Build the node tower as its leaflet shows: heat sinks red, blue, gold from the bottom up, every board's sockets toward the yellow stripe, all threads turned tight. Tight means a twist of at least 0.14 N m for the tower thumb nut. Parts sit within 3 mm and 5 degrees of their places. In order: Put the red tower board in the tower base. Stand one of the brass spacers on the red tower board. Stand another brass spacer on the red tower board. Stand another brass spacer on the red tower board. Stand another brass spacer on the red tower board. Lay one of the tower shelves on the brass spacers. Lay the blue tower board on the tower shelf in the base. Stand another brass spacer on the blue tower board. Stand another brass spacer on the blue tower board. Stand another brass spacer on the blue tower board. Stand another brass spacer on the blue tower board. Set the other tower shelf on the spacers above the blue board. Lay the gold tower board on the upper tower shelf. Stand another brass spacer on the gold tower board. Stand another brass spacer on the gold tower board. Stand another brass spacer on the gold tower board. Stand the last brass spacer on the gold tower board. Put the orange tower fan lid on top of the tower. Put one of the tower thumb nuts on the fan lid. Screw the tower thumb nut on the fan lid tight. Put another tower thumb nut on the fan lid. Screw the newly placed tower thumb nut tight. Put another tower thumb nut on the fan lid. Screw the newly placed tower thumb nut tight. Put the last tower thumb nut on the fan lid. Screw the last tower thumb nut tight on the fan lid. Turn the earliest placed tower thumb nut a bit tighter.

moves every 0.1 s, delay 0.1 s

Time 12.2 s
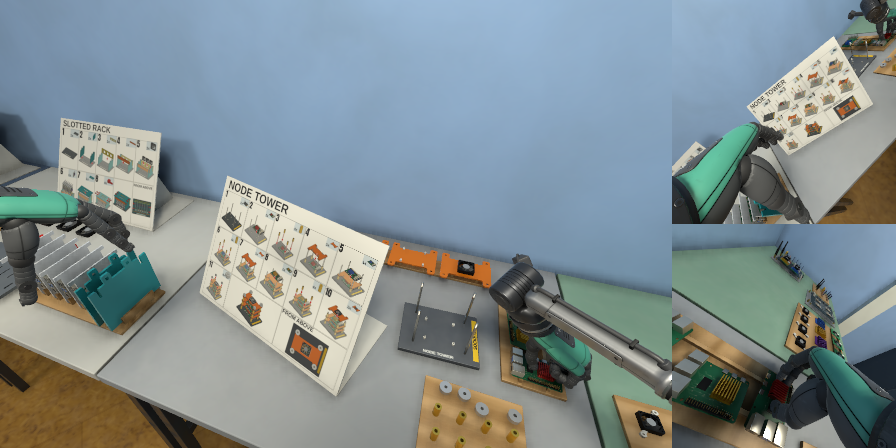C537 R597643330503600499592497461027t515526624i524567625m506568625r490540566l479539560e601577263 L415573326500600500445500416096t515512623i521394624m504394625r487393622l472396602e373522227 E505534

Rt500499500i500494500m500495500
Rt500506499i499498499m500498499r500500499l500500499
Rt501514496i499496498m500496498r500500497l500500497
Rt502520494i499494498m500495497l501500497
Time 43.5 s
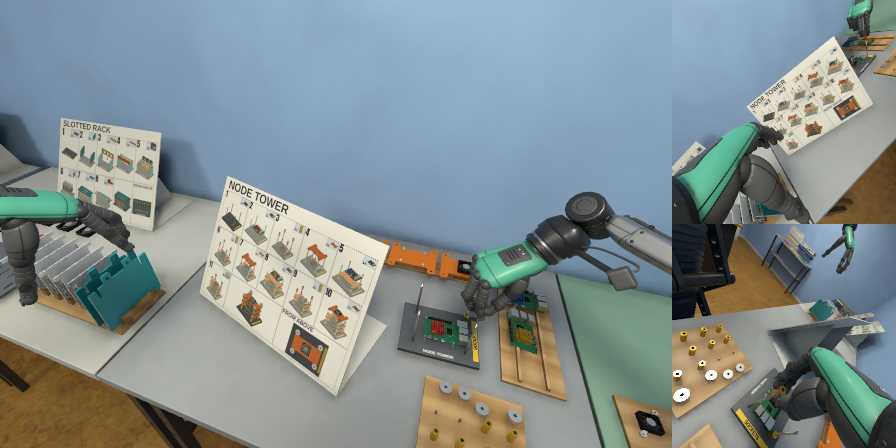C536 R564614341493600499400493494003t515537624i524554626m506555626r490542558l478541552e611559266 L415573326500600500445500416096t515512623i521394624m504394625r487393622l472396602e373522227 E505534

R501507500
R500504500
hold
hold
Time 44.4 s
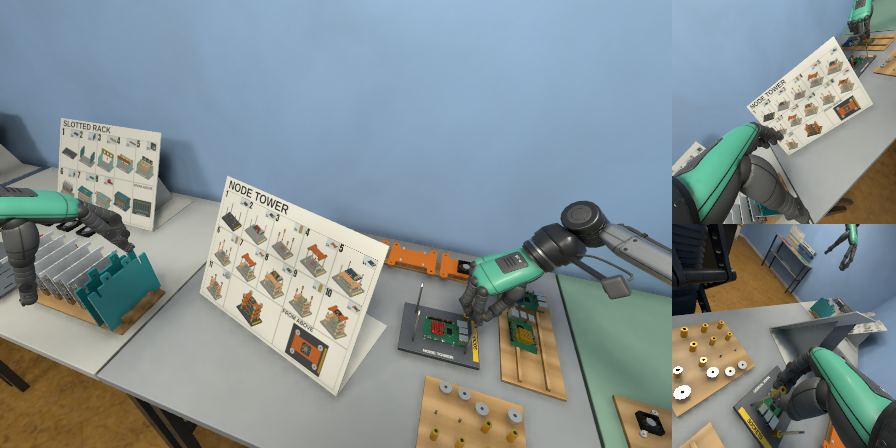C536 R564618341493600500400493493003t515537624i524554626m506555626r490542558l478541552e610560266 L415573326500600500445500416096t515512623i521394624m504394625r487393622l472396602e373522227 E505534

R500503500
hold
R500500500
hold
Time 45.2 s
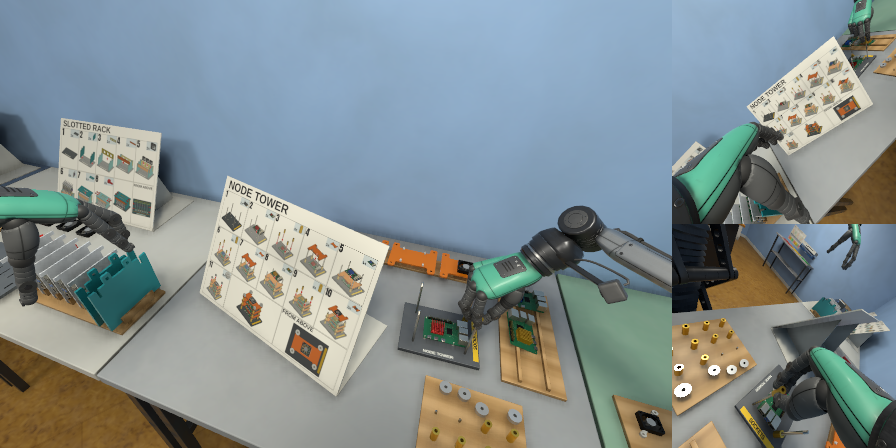C536 R564620341493600500400493493003t515537624i524554626m506555626r490542558l478541552e609561266 L415573326500600500445500416096t515512623i521394624m504394625r487393622l472396602e373522227 E505534

R500524500t502508497
R500528499
R500528500
R500525500e494506503
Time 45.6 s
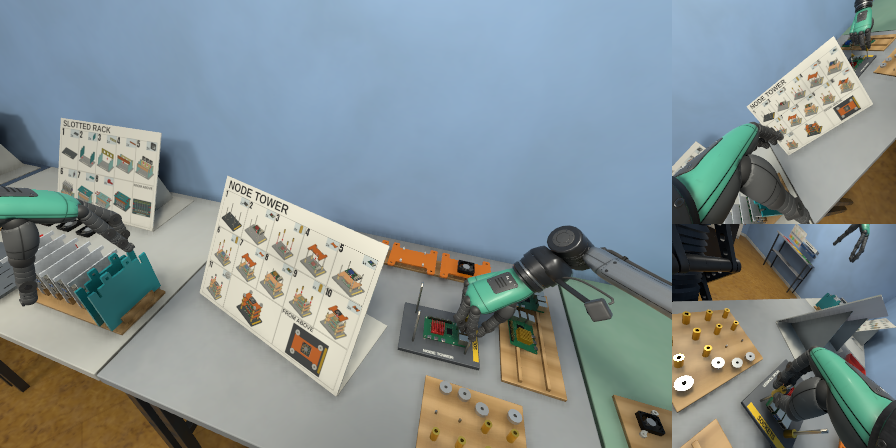C537 R564631341493600499401493493003t515537624i524554626m506555626r490542558l478541552e607565267 L415573326500600500445500416096t515512623i521394624m504394625r487393622l472396602e373522227 E505534

R500522500
R501516500
R500510499
R500505499
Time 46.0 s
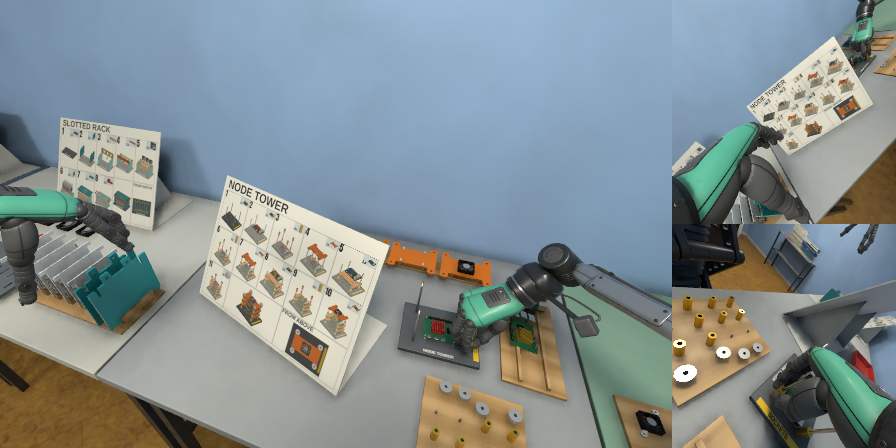C537 R564639341493600500401493493003t516537624i524554626m506555626r490542558l478541552e604567268 L415572326500600500445500416096t515512623i521394624m504394625r487393622l472396602e373522227 E505534

hold
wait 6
Rt501504499i500498499m500498499
Rt500499500i500499500m500499500
Ri500501500m500501500
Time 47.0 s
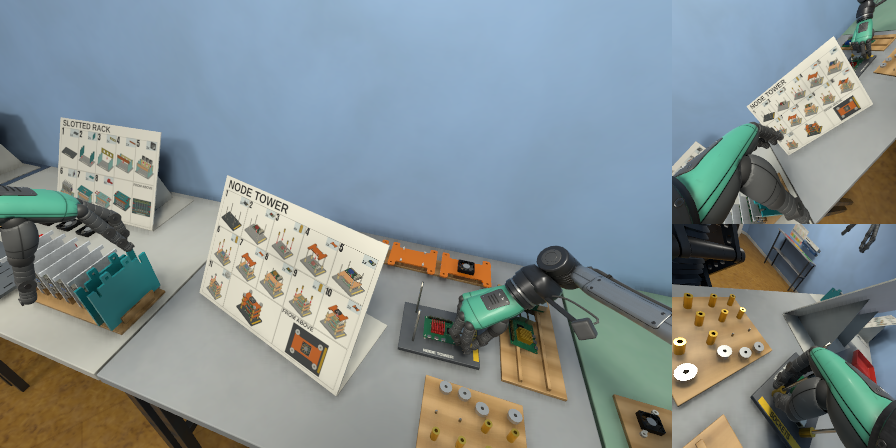C537 R564640340493600500400493493003t516537624i524554626m506555626r490542558l478541552e604568268 L415572326500600500445500416096t515512623i521394624m504394625r487393622l472396602e373522227 E505534

Rt500498500i499502500m500502500
Rt500498500i500503500m500503500
Rt500497500i500503500m500503500
Rt500492500i500511499m500510499r500500502l500499502
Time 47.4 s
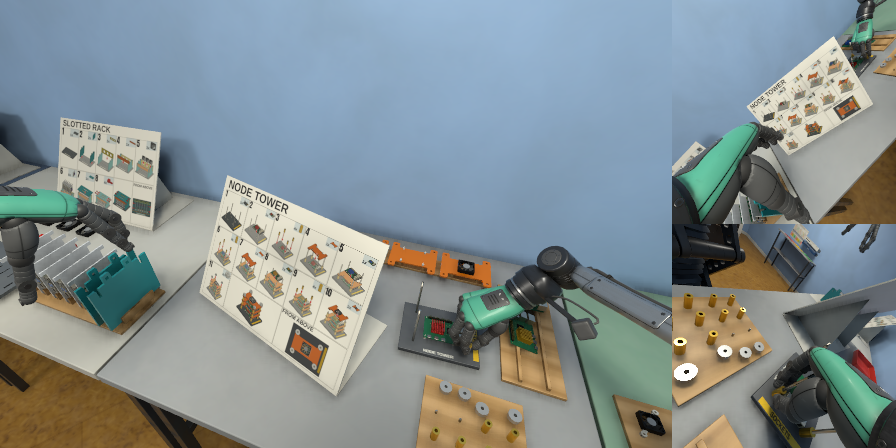C537 R564640340493600500400493493008t515534624i524556626m506558626r490542558l478541552e604568268 L415572326500600500445500416096t515512623i521394624m504394625r487393622l472396602e373522227 E505534

Rt500494500i500509499m500508499l501498503
Rr500498506l500499505
Rm500501500r500499505
Rr500499505l500500503
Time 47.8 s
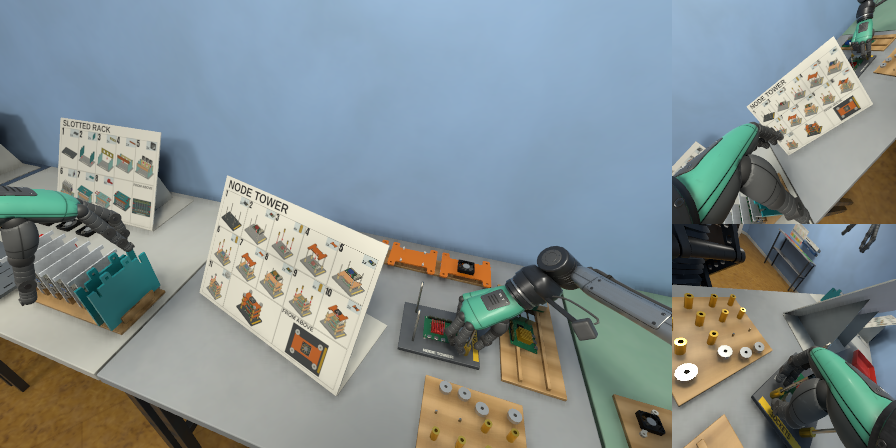C537 R564640340493600500400493493023t515528624i524565625m506566625r490542560l479539555e604568268 L415572326500600500445500416096t515512623i521394624m504394625r487393622l472396602e373522227 E505534

Rr500500502
Rr500500502l501500501
Rl501500501
R500497500
R500491499l500500501
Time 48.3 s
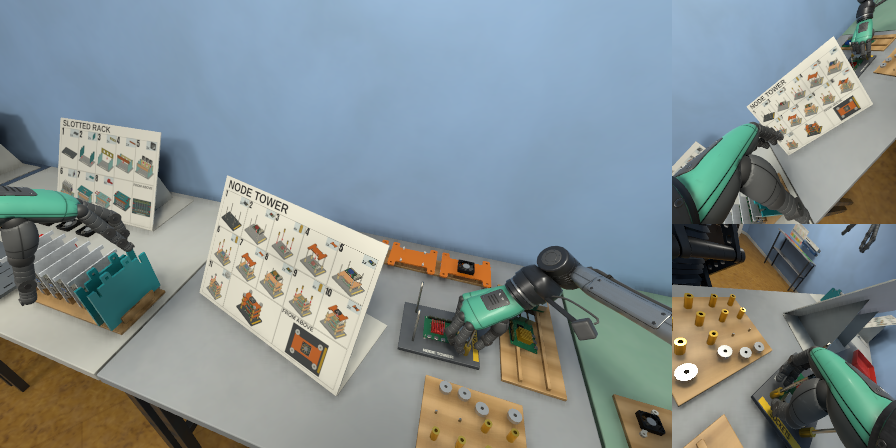C537 R564640340493600500400493493024t515527624i524566625m507566625r490540566l479539559e604568268 L415572326500600500445500416096t515512623i521394624m504394625r487393622l472396602e373522227 E505534

R500480500
R500469500
R501461500
R500457499
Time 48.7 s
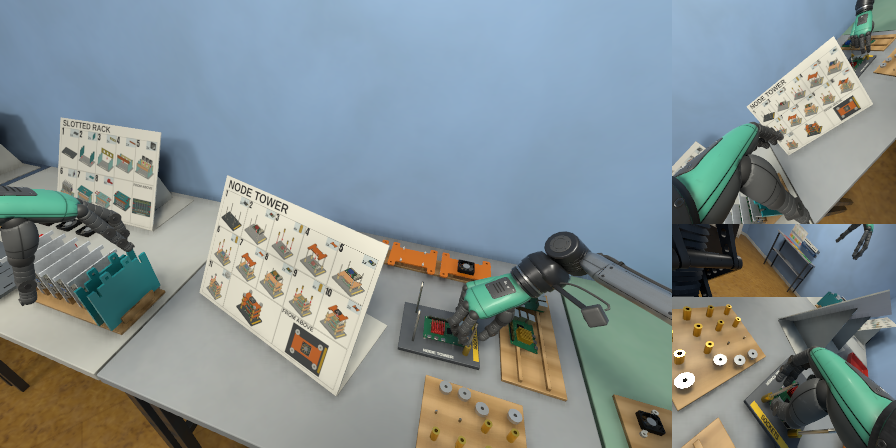C537 R564630340493600500400493493024t515527624i524566625m507566625r490540566l479539560e606565267 L415572326500600500445500416096t515512623i521394624m504394625r487393622l472396602e373522227 E505534

R497465495500504500500e514485491
R492479488500510500500
R488494481500515500500
R486504478500518501500
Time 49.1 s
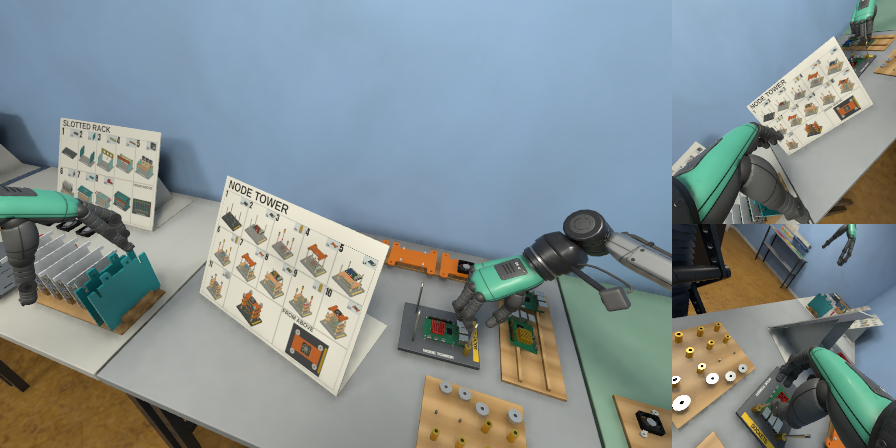C537 R562618337494600501400494502024t515527624i524566625m507566625r490540566l479539560e613560263 L415573326500600500445500416096t515512623i521394624m504394625r487393622l472396602e373522227 E505534

R486509478500518501500
R485510477500518500500
R485510477500518500500
R485511477500518500500
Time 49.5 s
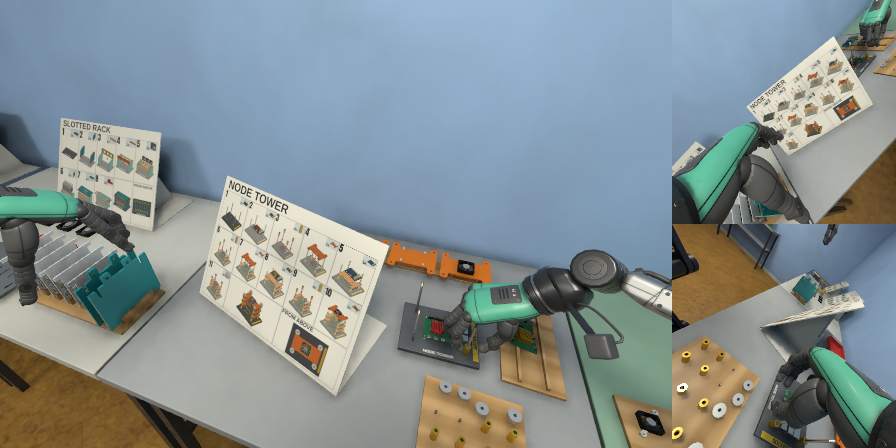C537 R555622327494600502405494529024t515527624i524566625m507566625r490540566l479539560e620558251 L415572326500600500445500416096t515512623i521394624m504394625r487393622l472396602e373522227 E505534

R485510478500519500500
R485510477500519501500
R485510477501518501500
R485511477500518500500
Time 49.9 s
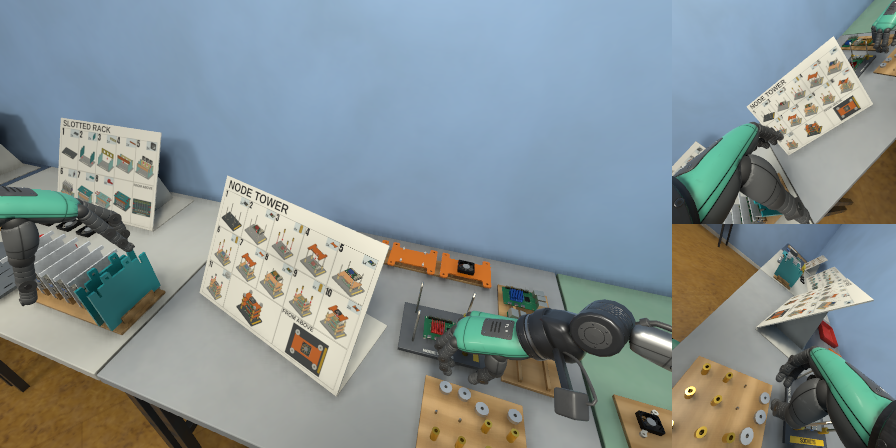C537 R549626317495600504416493554024t515527624i524566625m506566625r490540566l479539560e623555243 L415572326500600500445500416096t515512623i521394624m504394625r487393622l472396602e373522227 E505534

R485511477500519500500
R485510478500519500500
R486510480501518500500
R487511482501516500500
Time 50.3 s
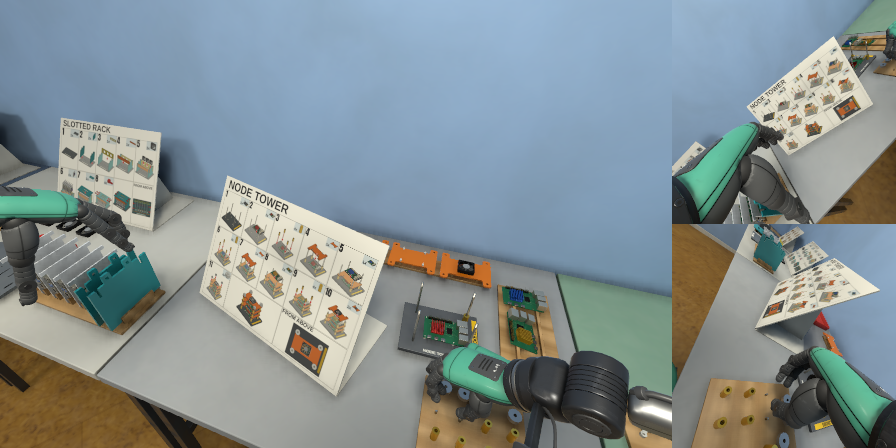C537 R543631307496600505433493574024t515527624i524566625m507566625r490540566l479539560e624556238 L415572326500600500445500416096t515512623i521394624m504394625r487393622l472396602e373522227 E505534

R491512487501512500500
R495513494500506500500
R499510498
R500505500500500500500
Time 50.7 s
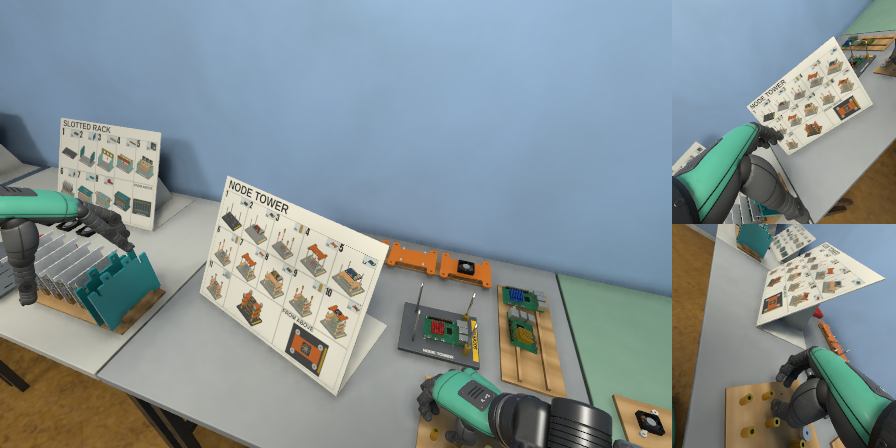C536 R539636303496600506444493583024t515527624i524566625m507566625r490540566l479539560e623562236 L415572326500600500445500416096t515512623i521394624m504394625r487393622l472396602e373522228 E505534

hold
hold
hold
R500503500
R500506500499500501500
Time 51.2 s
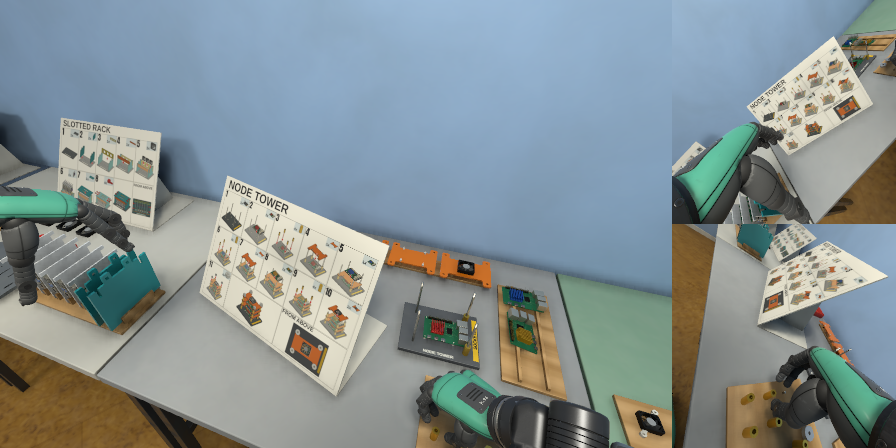C537 R539636303496600506444493583024t515527624i524566625m507566625r490540566l479539560e622563236 L415572326500600500445500416096t515512623i521394624m504394625r487393622l472396602e373522227 E505534

R500510499
R500513499499500501500e498502503
R500512500
R500507501
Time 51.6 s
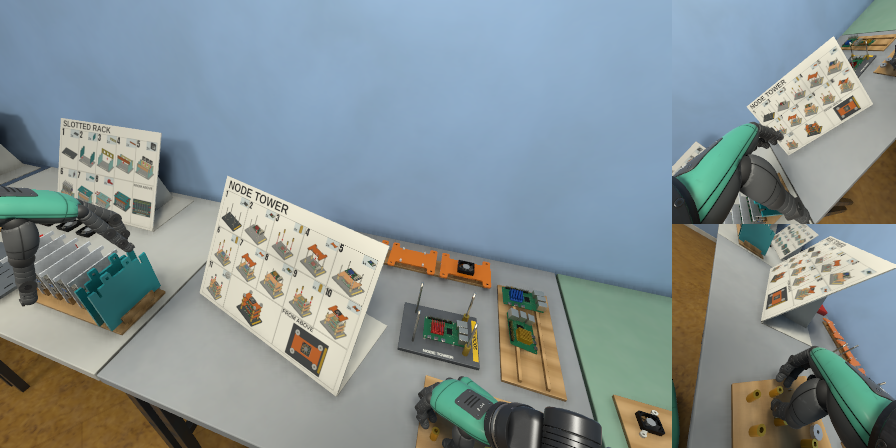C536 R539642303495600505444493583024t515527624i524566625m507566625r490540566l479539560e622564236 L415573326500600500445500416096t515512623i521394624m504394625r487393622l472396602e373522228 E505534

R500504499
hold
R500500500
hold
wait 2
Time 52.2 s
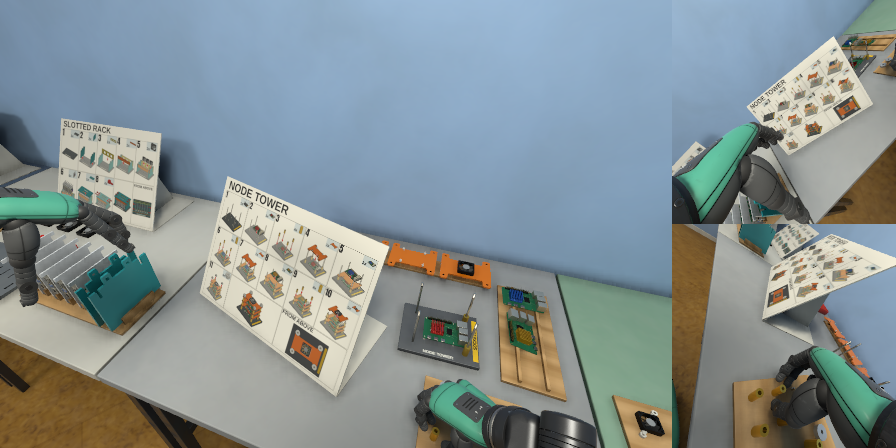C536 R539643303495600505444493583024t515527624i524566625m507566625r490540566l479539560e621565237 L415573326500600500445500416096t515512623i521394624m504394625r487393622l472396602e373522228 E505534

Rt500504500i500495500m500495500
hold
Rt500504500i500495500m500495500
Rt500503500i500495500m500495500
Rt500503500i500495500m500495500
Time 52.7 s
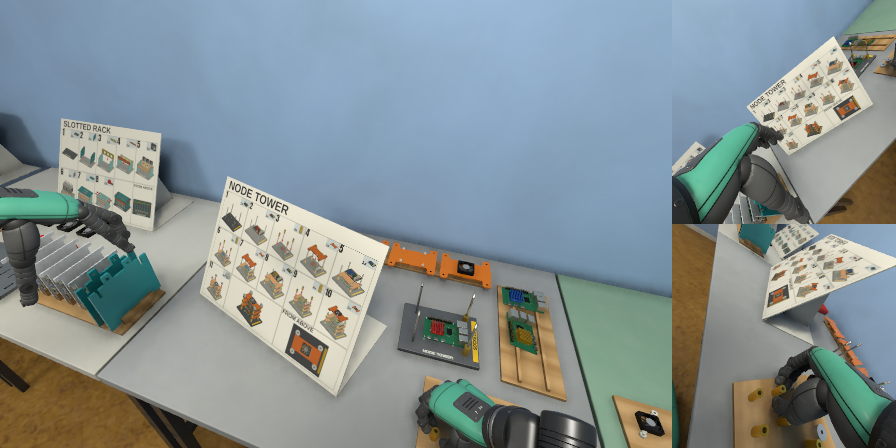C536 R539643303495600505444493583014t515531624i524561625m506561625r490540566l479539560e621565237 L415573326500600500445500416096t515512623i521394624m504394625r487393622l472396602e373522228 E505534

Rt500503500i500495500m500495500
Rt500504500i500495500m500495500
Rt500504500i500494500m500495500
Rt500502501i499499500m500501500
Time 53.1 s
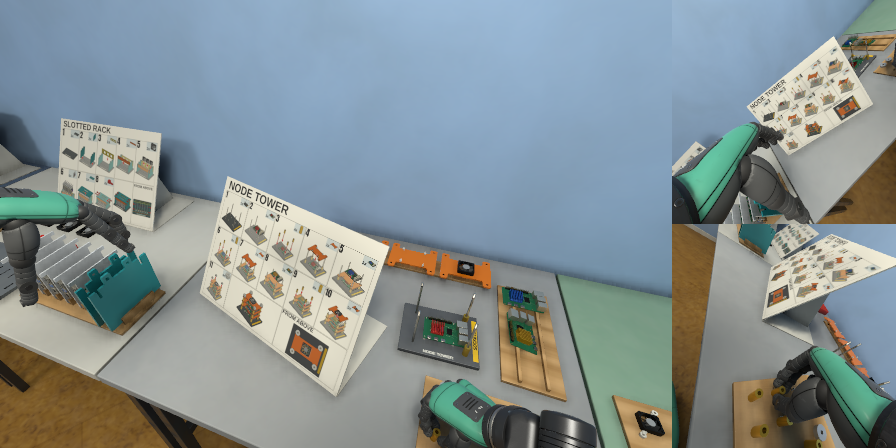C536 R539643303495600505444493583006t515535624i524555626m507555626r490540566l479539560e621565237 L415573326500600500445500416096t515512623i521394624m504394625r487393622l472396602e373522228 E505534

Rt500503499i499498499m499498499r500500499l500500499
Rt500507497i499497498m499496497r500500497l500500497
Rt500505497m500496498
Rt500505499i499496499m500496499r500500497l501500497
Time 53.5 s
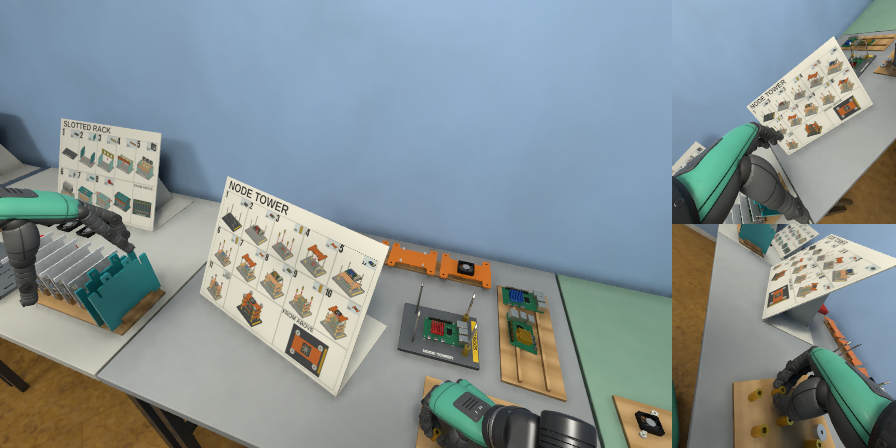C536 R539643303495600505444493583004t515536624i524555626m506555625r490540565l479539559e621565237 L415573326500600500445500416096t515512623i521394624m504394625r487393622l472396602e373522228 E505534

Ri499496499r500500497l501501498
Rl500501498
Rt500506498r500501498
hold
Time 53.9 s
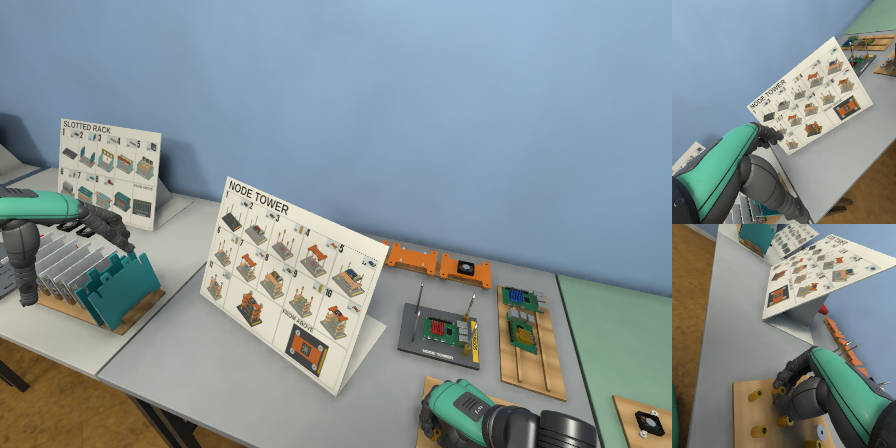C536 R539643303495600505444493583003t515536625i524554626m506554626r490540561l479540555e621565237 L415573326500600500445500416096t515512623i521394624m504394625r487393622l472396602e373522228 E505534

Rr499501498l500500499
R500497500i499496499
R500491499
R500482503500502500500
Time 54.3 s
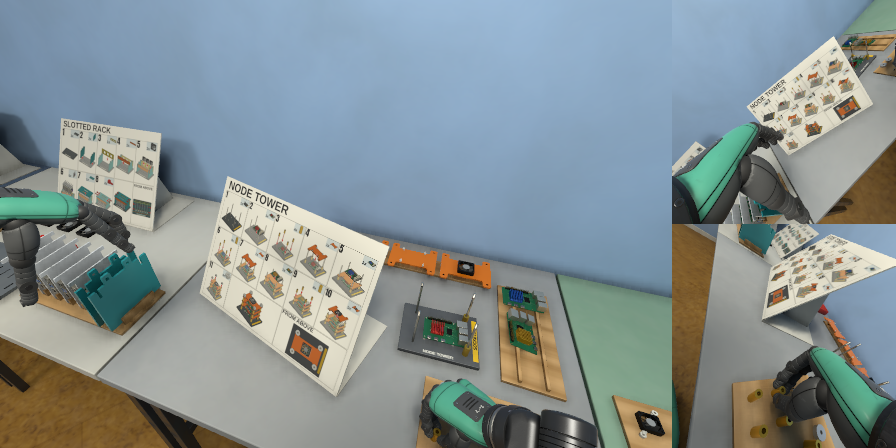C536 R539642303495600505444493583003t515536624i524554626m506554626r490541559l478540554e621565237 L415573326500600500445500416096t515512623i521394624m504394625r487393622l472396602e373522227 E505534

R500475511500505500500t500507498
R500472521500509500500l501500499
R500474531500514500500
R499477537500517500500r500501499
